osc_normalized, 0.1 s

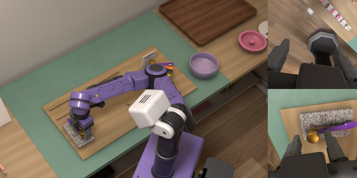R 440 -215 85, 0 0 -100, 89 -46 0, 51. L 520 266 326, 0 0 -100, 0 -100 0, 94. Base. Camera -48 624 1655, 19 -57 -80, -93 -37 4

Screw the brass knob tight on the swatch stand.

[-0.041, -0.004, 0.102, 0.000, 0.000, 0.000, -0.48, 0.000, 0.000, 0.000, 0.000, 0.000, 0.000, -1.00, 0.000, 0.000, 0.000]
